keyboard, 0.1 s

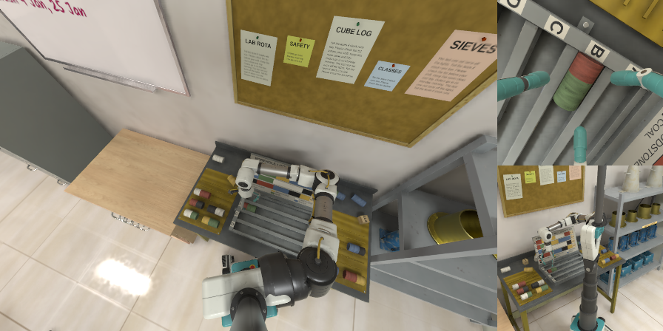R -13 1076 384, 2 100 -4, 35 3 94, 75, tips 0 -44 199, 38 22 199, -38 22 199. Base. Head -10 59. Camera 1190, 0 86 51, 100 0 0

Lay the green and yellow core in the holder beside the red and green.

> a20 s8
